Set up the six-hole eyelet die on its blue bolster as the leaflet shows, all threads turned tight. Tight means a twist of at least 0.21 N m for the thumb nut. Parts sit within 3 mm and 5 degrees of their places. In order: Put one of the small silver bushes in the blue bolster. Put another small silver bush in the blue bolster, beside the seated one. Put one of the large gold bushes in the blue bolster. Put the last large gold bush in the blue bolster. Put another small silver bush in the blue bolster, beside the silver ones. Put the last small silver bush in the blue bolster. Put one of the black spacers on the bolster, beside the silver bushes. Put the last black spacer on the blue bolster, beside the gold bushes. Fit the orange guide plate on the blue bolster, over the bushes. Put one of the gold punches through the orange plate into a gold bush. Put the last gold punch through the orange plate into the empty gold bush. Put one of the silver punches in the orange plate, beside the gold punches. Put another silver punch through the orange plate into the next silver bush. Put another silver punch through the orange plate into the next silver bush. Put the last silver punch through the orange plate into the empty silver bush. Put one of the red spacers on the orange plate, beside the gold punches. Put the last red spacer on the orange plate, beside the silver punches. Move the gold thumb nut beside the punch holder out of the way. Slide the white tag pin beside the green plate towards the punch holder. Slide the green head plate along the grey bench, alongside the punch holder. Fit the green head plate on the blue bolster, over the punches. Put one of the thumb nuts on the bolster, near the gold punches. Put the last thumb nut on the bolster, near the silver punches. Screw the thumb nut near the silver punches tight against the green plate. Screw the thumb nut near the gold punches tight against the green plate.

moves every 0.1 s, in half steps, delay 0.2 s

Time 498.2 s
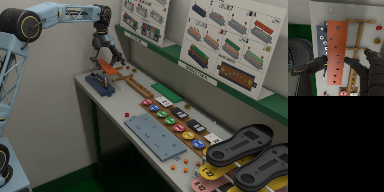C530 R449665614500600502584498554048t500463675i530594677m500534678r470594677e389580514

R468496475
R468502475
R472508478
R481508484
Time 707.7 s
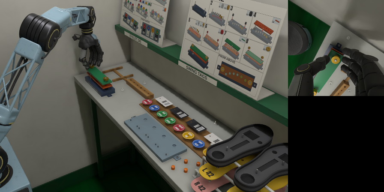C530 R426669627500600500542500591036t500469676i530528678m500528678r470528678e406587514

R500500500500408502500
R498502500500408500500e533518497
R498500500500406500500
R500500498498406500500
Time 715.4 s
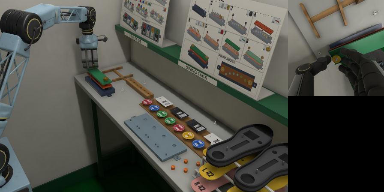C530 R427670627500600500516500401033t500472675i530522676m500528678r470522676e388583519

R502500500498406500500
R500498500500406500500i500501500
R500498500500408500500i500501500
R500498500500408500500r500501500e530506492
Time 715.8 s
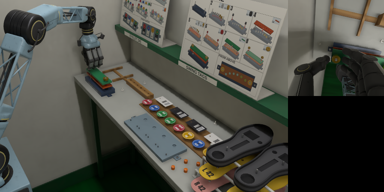C530 R427670627500600500571500430036t500469676i530527678m500528678r470527678e392583518

R500500502500408500500
R502500500500408500500
R500500500500408500500
R500500500498406500500
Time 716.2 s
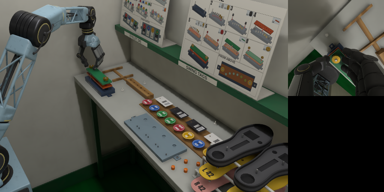C530 R427669627500600500599500488036t500469676i530528678m500528678r470528678e397584516

R500500500498406500500
R500500500500408502500
R500500500500408502500e532510494
R500500500500408500500
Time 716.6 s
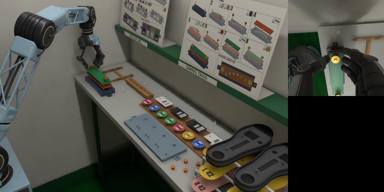C530 R427669627500600500586500552036t500469676i530528678m500528678r470528678e401586515

R498500500500408500500
R498500500500406500500
R500500500498406500500e529516496
R498500500498408500500
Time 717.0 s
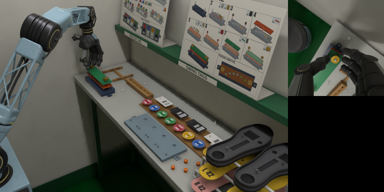C530 R426669627500600500536500593036t500469676i530528678m500528678r470528678e407587514

R498500500500408500500
R498500500500408500500
R500500500500408500500
R500502500498408500500e533520497
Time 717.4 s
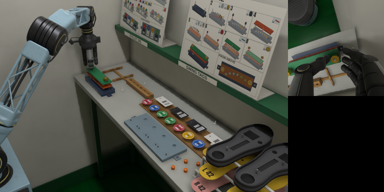C530 R426669627500600500471500596036t500469676i530528678m500528678r470528678e413590513

R500500498498406500500
R500500498500406500500
R498500500500408500500
R498500498500408500500
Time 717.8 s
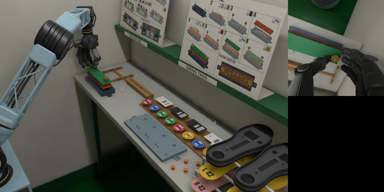C530 R426669627500600500418500558036t500469676i530528678m500528678r470528678e419594512

R498502500498408500500e531526500
R500500498500408500500
R500500498500408500500
R500500498500406500500
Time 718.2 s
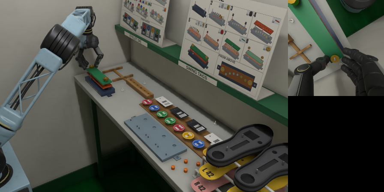C530 R426669627501600500400501496036t500469676i530528678m500528678r470528678e424597511

R500502500498406500500e530530504
R500502500498420500500
R500500500500442500500
R500498498500466500500
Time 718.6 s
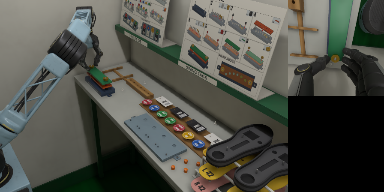C530 R426670627500600500424500435036t500469676i530528678m500528678r470528678e430602511

hold
hold
hold
R500500500t500501500m500499500
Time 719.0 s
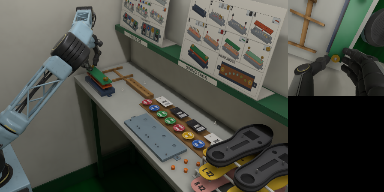C530 R426670626500600500439500421036t500469676i530528678m500528678r470528678e433605511

R500500500500502500500t500505500i500496500m500495500r500496500
R500500500500504500500t500508500i500493500m500492500r500493500
R500500500500504500500t500511500i500490500m500489500r500490500
R500500500500504500500t500506500i500495500m500494500r500490500
R498500500500508500500t500500499i500495500m500499499r500495500
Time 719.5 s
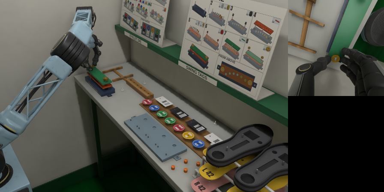C530 R426670627500600500438500422028t500473676i530525678m500524678r470525678e432605511

R498500500500526500500t500503499i500499500m500497499r500501500
R500500500500546500500t500508497i500498499m500495498r500500499
R500500500500568500500t500513496i500497498m500493498r500498498
R500498498500584500500t500515495i500496498m500492497r500496498e480480498
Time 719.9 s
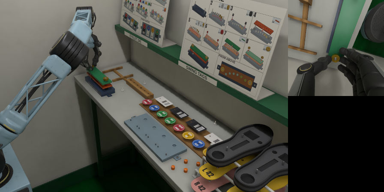C530 R426670627500600500428500430023t500475676i530518678m500521678r470518678e432604511

R498498498500592500500
R498500498500594500500m500491498r500498500
R496498499500594500500
R496498499502594500500
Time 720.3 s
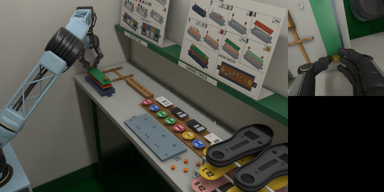C530 R427670627500600500402500482021t500477676i530515676m500521678r470515676e427600511

R496498499500594500500e473480501
R494498499500594500500m500490497
R494500501500594500500t500512496
R494498499502594500500
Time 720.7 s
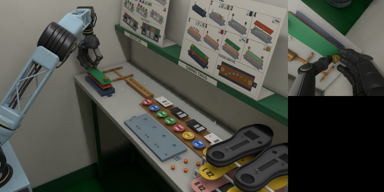C530 R427670627500600500411500546021t500477676i530514676m500521679r470514676e421595512

R494500501502594500500
R494498501500594500500e473488504
R493498503500596500500
R495500503502596500500
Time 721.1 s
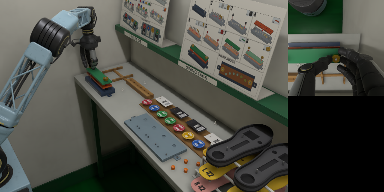C530 R427670627500600500459500591021t500477676i530514676m500521679r470514676e415591512

R493498503502594500500
R495498503502594500500
R495498505500594500500
R495498505502594500500e478492508
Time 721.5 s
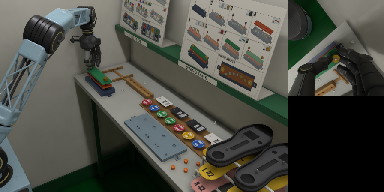C530 R427670627500600500524500597021t500477676i530514676m500521679r470514676e410589513

R497500505502594500500
R499498504502594500500
R499500504500594500500
R499500504502594500500
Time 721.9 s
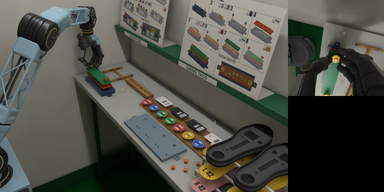C530 R427670627500600500579500561021t500477676i530514676m500521679r470514676e404587514

R500500502502594498500
R500498502502594498500
R500500502500594500500
R502500502500594500500i500499500m500488496r500499500e482496508
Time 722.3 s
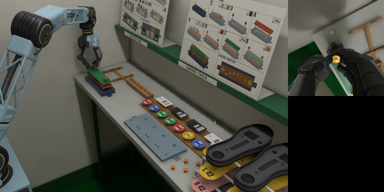C530 R427670627500600500600500499021t500478676i530514676m500522679r470514676e399585516

R502500502500596500500
R502498500500596498500
R500498500500594498500
R500498500502594498500
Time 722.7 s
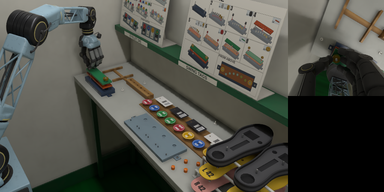C530 R427670627499600500578500437021t500479676i530514676m500522679r470514676e394584517

R500498498502590500500
R500498498500572500500
R500500500500552500500i500499500m500486495
R500500498500528500500
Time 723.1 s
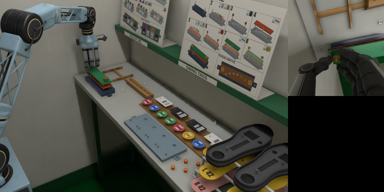C530 R427670627500600501525501403020t500479676i530514676m500522679r470513676e389583519

hold
hold
R500498500498500500500t500507498m500490497
R500498500500502500500t500502499m500497499
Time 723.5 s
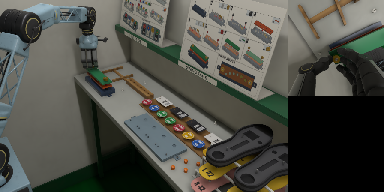C530 R427670627500600500507501400020t500479676i530513676m500522679r470513676e387582519

R500500500500504500500t500499500i500501500m500501500
R500498498500504500500r500501500
R500500500500504500500t500499500i500502500m500501500r500502500
R500500498500500500500t500499500i500502500
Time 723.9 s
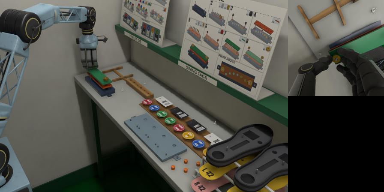C530 R427670627500600500505500400023t500478676i530513676m500524680r470513676e387583520

R500500498500482500500t500496499i500504500m500503499r500504500e511502496
R500500500500458500500t500492500i500510501m500505499r500510501
R502500500500434500500t500492500i500511502r500511502
R500498500500416500500t500495500i500510501m500502499r500509501
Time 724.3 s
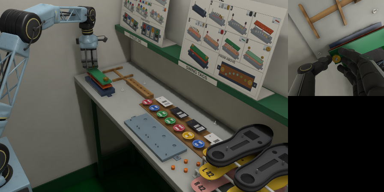C530 R427670627500600500513500401027t500475676i530516676m500525679r470516676e388583519

R500500500500406500500i500506501r500505501
R500498498500406500500r500503500
R500498500500408500500
R502498500500408500500e528506494
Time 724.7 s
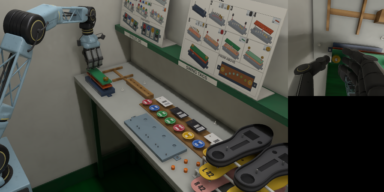C530 R427670627500600500566500425036t500469676i530527677m500528678r470527678e391583518

R502498502500406500500
R500500500500406500500
R498500500500408500500
R500500500498408500500
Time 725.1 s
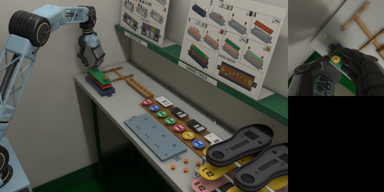C530 R427669627500600500598500482036t500469676i530527678m500528678r470528678e396584516

R500500500498408500500e529512496
R500500500500408500500
R500500500500408502500
R500500500500406500500
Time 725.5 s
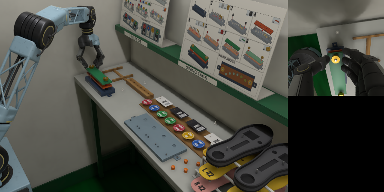C530 R427669627500600500589500546036t500469676i530527678m500528678r470528678e401586515

R500502502500406500500
R498498500500408500500
R498500500498408500500
R498500500498408500500e531514496
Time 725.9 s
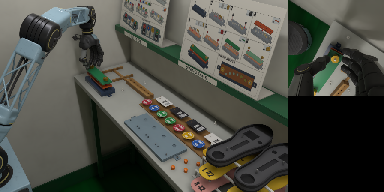C530 R427669627500600500542500591036t500469676i530528678m500528678r470528678e406588514

R500500498500408500500
R500500500500408502500
R498500500500406500500
R498502500498406500500
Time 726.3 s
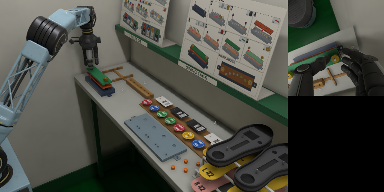C530 R427669627500600500478500598036t500469676i530528678m500528678r470528678e412590513

R500500498498408500500e531520496
R498500500500408500500
R500502498500408500500
R498500498500408500500
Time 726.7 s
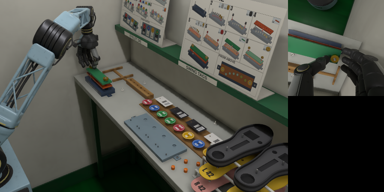C530 R426669627500600500423500563036t500469676i530528678m500528678r470528678e418593512

R500500500500408500500e531524498
R500502500500406500500
R500500498498406500500
R498500498498408500500
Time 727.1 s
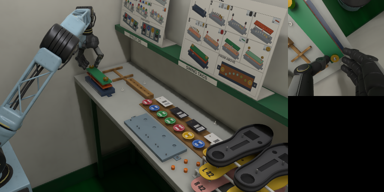C530 R426669627500600500400500502036t500469676i530528678m500528678r470528678e424597511

R500500498500408500500e531528500
R502502498500414500500
R500502500500432500500
R498500500500456500500
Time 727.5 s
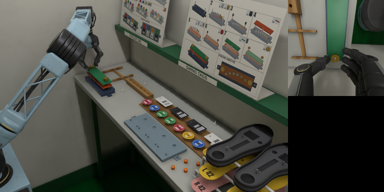C530 R426670626500600500420500440036t500469676i530528678m500528678r470528678e429602511

R500500498500478500500
hold
hold
hold
